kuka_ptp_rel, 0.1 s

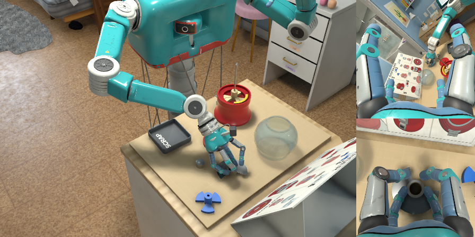R joints 74 54 -76 86 -129 43 6, 673 -236 43, 71 17 -69, -30 -81 -51, 36, tips 0 -21 120, 18 0 119, 0 28 122, -28 0 122. L joints 57 31 12 133 -95 80 -76, 375 118 409, 35 -93 -7, -94 -35 0, 126, tips 0 73 123, 73 0 123, 0 -73 123, -73 0 123. Torso joints 377. Camera 1170 -707 863, -64 37 -68, 53 85 -4

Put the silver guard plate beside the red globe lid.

R: PTP_REL {A1 0.14, A2 -0.09, A3 0.03, A4 -0.03, A5 0.09, A6 0.15, A7 -0.02}
R: GRIP(38.9)
R: SET_thumb({thumb_x 0.0, thumb_y -6.0, thumb_z 2.0})
R: SET_index({index_x 8.0, index_y 0.0, index_z 2.0})
R: SET_middle({middle_x 0.0, middle_y 9.0, middle_z 2.0})
R: SET_ring({ring_x -8.0, ring_y 0.0, ring_z 2.0})
